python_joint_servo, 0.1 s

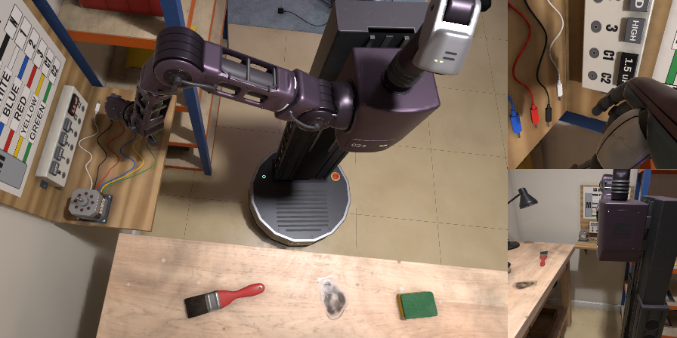R joints 5 122 -93 103 51 -47 97, -54 -659 115, -76 -6 -64, 9 -100 -2, 44, tips 13 0 105, 13 78 105, 5 37 62, -9 33 56, -18 32 50. Torso joints 727. Base. Camera 447 -344 998, -32 6 -94, 2 100 6
arm.servo_j([0.087, 2.135, -1.620, 1.797, 0.887, -0.816, 1.688])
arm.gripper.move(0.044)
arm.move_thumb(0.013, 0.000, 0.105)
arm.move_index(0.013, 0.078, 0.105)
arm.move_middle(0.005, 0.037, 0.062)
arm.move_ring(-0.009, 0.033, 0.056)
arm.move_little(-0.018, 0.032, 0.050)
torso.move(0.727)
base.move(0.000, 0.000, 0.000)

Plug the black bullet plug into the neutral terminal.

arm.servo_j([0.032, 1.962, -1.610, 1.508, 1.155, -0.837, 1.491])
arm.gripper.move(0.029)
arm.move_thumb(0.013, 0.012, 0.105)
arm.move_index(0.013, 0.065, 0.105)
arm.move_middle(0.005, 0.036, 0.063)
